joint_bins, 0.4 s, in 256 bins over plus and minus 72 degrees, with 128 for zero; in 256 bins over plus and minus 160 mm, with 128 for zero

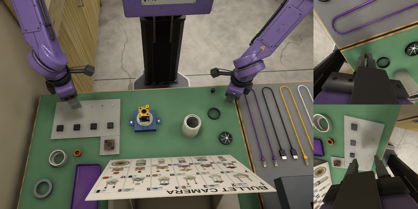R joints 156 25 -5 116 -20 -47 91, 440 -345 122, 0 0 -100, -93 -36 0, 50. L joints 134 29 21 119 -55 -45 126, 425 219 36, 0 0 -100, 87 -50 0, 11. Torso joints 765. Base. Camera 833 -86 796, -46 3 -89, 6 100 0

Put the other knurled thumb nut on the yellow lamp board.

128 128 128 128 128 128 128 136 123 110 148 115 145 118 137 24 129 128 128 128
